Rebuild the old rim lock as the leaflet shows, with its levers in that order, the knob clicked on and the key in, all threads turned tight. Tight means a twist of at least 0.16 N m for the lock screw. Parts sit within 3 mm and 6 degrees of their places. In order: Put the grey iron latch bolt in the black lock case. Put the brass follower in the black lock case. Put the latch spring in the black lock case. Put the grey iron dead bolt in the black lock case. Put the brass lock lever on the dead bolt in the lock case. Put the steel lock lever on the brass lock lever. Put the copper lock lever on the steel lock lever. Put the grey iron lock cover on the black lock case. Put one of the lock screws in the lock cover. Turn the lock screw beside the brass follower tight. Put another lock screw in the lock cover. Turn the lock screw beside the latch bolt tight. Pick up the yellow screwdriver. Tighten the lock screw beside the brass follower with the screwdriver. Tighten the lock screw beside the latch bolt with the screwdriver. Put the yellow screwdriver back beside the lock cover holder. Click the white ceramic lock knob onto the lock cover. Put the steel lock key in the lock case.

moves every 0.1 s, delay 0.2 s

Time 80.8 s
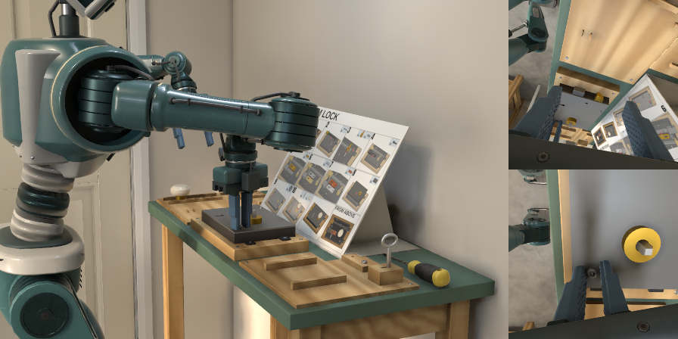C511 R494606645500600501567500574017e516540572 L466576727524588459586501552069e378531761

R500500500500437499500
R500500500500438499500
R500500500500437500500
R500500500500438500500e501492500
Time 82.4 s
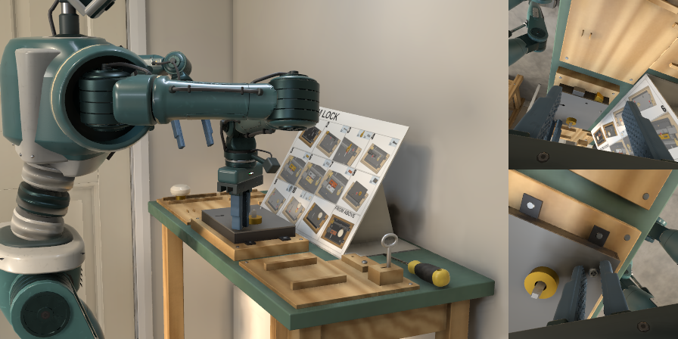C511 R494606645500600500471500404017e517531575 L466576727524588459586501552069e378530761

R500500500500437499500
R500500500500438500500e500494501
R500500500500438500500
R500499500500437499500
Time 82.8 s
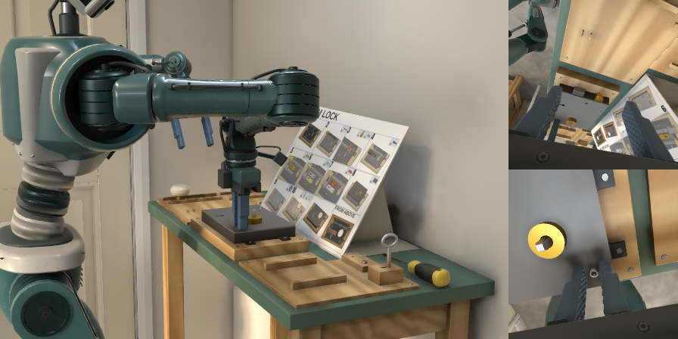C511 R494606645500600500557500418017e517530575 L466576727524588459586501552069e378530761

R500500500500437499500
R500500500500442500500e500495501
R500500500500463500500
R500500500500485500500
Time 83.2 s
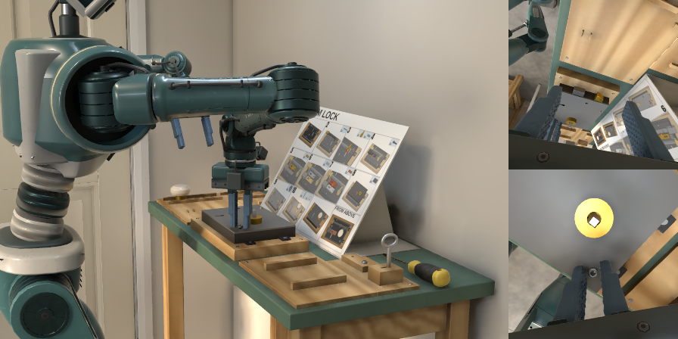C511 R495606645500600500600500493017e517528576 L466576727524588459586501552069e378531761

R500500500500497500500
hold
hold
R500500500500500500483
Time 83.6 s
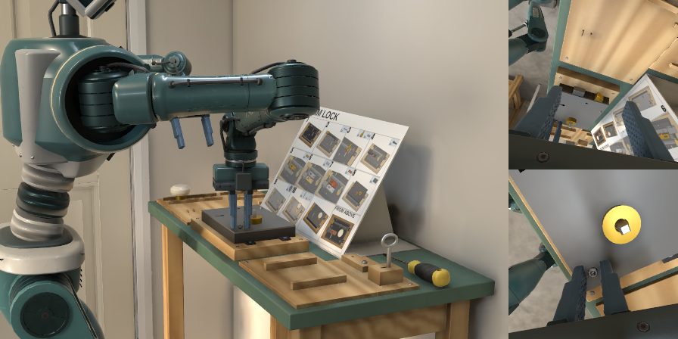C511 R495606645500600500599500516017e517528576 L466576727524588459586501552069e378530761

hold
hold
hold
R500500500500504500500
R500500500500525500500
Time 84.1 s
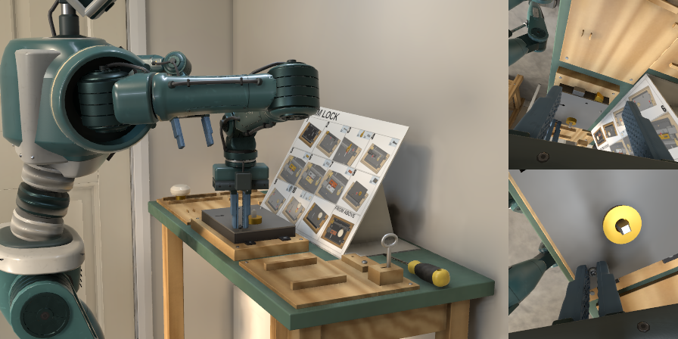C511 R494606645500600500599500516010e517528576 L466576727524588459586501552069e378530761

R500500500500548500500
R500500500500560500500
R500500500500563500500e500501500
R500500500500563501500
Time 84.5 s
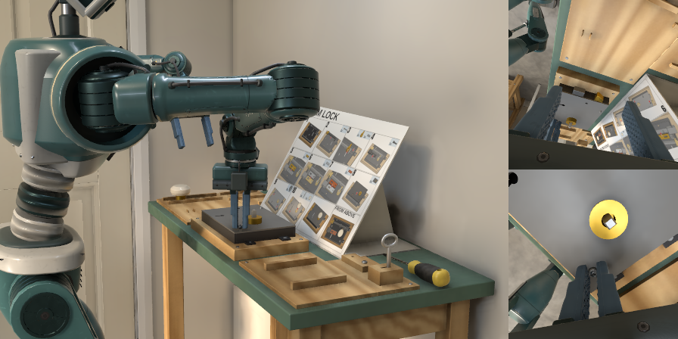C511 R494606645500600500596500472010e517529575 L466576727524588459586501552069e378531761

R500500500500563501500
R500500500500563501500
R500500500500563501500
R500500500500564501500e500501499
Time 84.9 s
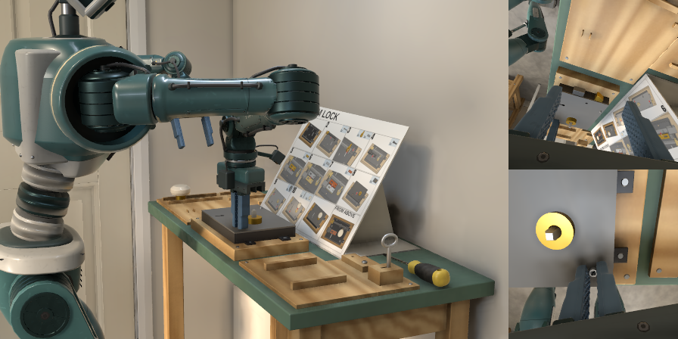C511 R494606645500600500538500408010e517530575 L466576727524588459586501552069e378530761

R501500500499563501500
R501500500499563500500
R501500500500562500500
R501500500500563500500
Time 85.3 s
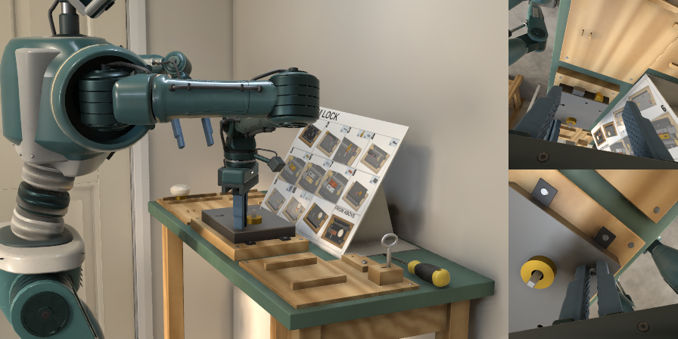C511 R494606644499600499451499413010e517532575 L466576727524588459586500552069e378530761

R501500500500563500500e500504498
R501500500500563500500
R501500500500563501500
R501500500500564501500e500503498
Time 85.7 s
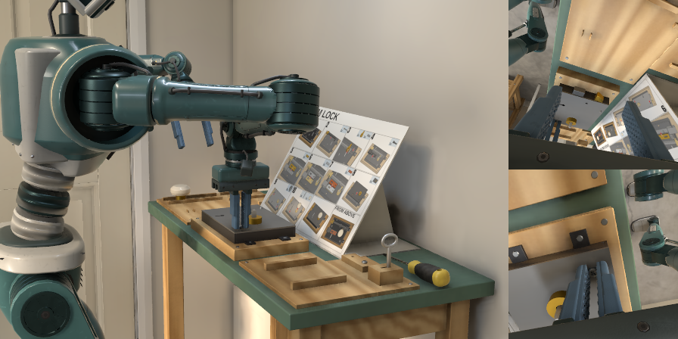C511 R494606644500600500401500484010e516534574 L466576727524588459586501552069e378530761

R501500500499564500500
R501500500499562500500
R501500500500562500500
R501500500500563500500
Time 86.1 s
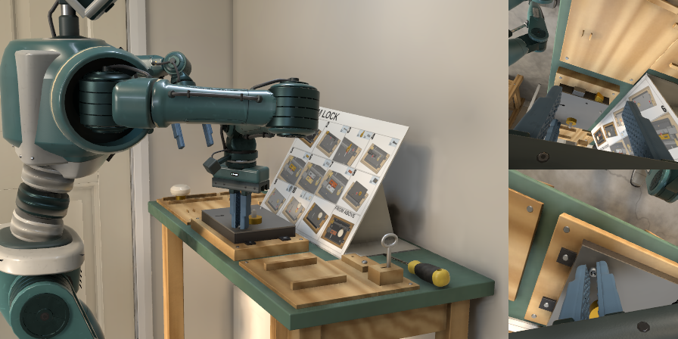C511 R494606645500600500426500567010e516536573 L466576727524588459586501552069e378531761

R501500500500563500500e500503498
R501500500500563501500
R501500500500563501500
R502500500499563501500
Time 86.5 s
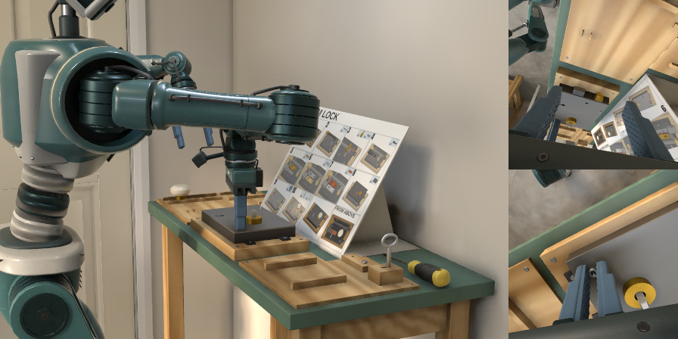C511 R494606645500600501507499600010e516538572 L466576727524588459586501552069e378531761

R502500500499559500510
R502500500500538500507
R500500500500515500500
R499500500
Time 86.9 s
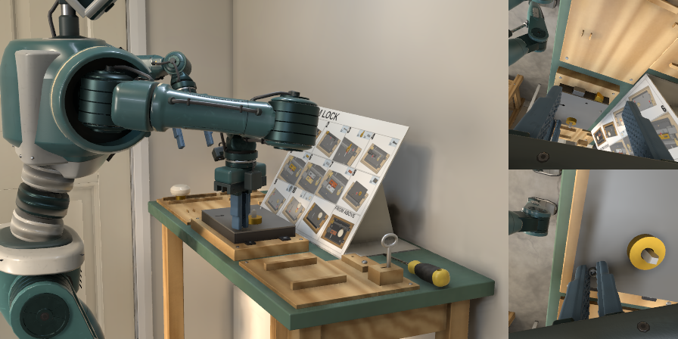C511 R495606645500600500579500561017e516541572 L466576727524588459586501552069e378531761

R499500500500495500500
R500500500500474500500e501493500
R500500500500452499500
R500500500500440499500
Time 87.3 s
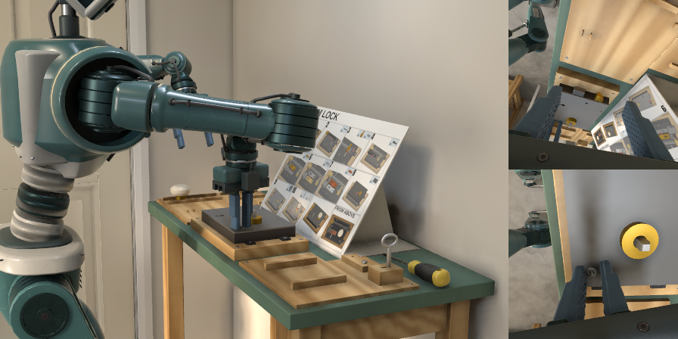C511 R494606645500600500579500561017e516541572 L466576727524588459586501552069e378531761

R499500500500438500500
R500500500500438500500
R500500500500437499500e501492501
R500500500500437499500
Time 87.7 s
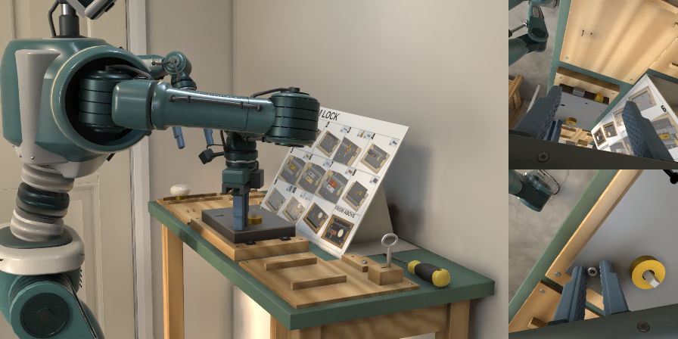C511 R494606645500600500507500600017e516538573 L466576727524588459586501552069e378531761

R499500500500437500500
R500500500500437500500
R500500500501438500500e500493502
R500500500501437500500
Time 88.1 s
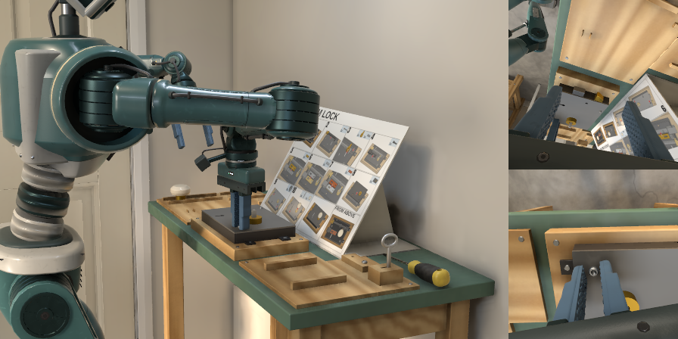C511 R494606644499600500426500567017e516536573 L466576727524588459586501552069e378531761

R500500500501437499500
R500500500500437499500
R500499500500437499500
R500499500500437500500e501493502
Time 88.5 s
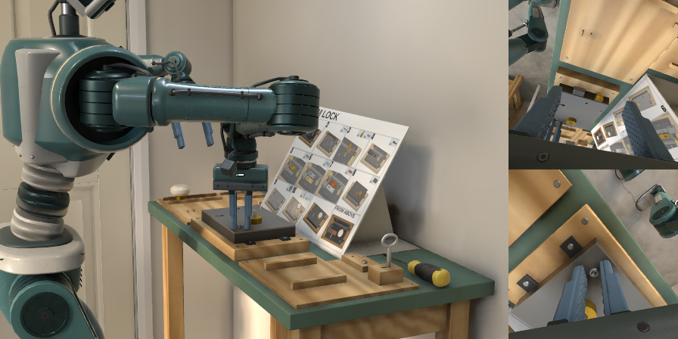C511 R494606644500600500401500484017e517534574 L466576727524588459586501552069e378530761

R500500500500437500500
R500500500500438500500
R500500500501438500500
R500500500501437500500e500493500
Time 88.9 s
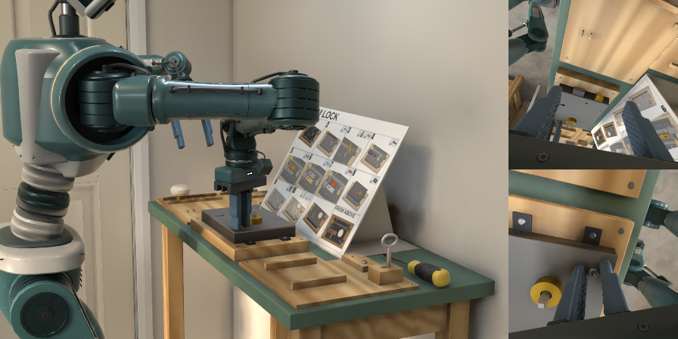C511 R494606645500600499451500413017e517532575 L466576727524588459586501552069e378530761

R500500500500437499500
R500500500500437499500
R500500500500437499500
R500500500500437500500
